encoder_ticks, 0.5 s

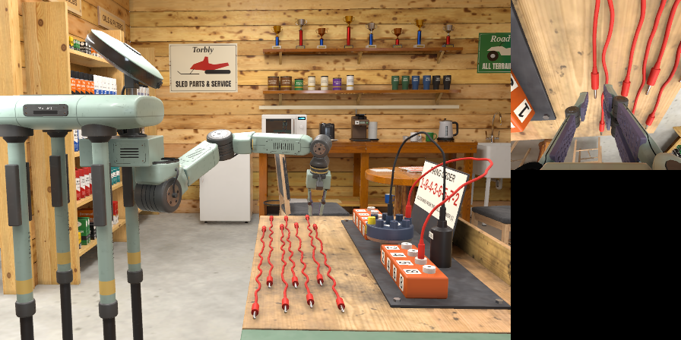R joints -67 111 95 84 81 94 77, 734 290 73, -4 25 -97, -100 3 5, 24. Torso joints 561. Base. Camera 562 -1468 432, -3 99 -12, 100 3 0
1286,3316,3124,3003,2973,3120,2920,24,561,0,0,2048

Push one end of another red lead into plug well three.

1363,3268,3184,2921,2958,3173,2941,24,561,0,0,2048
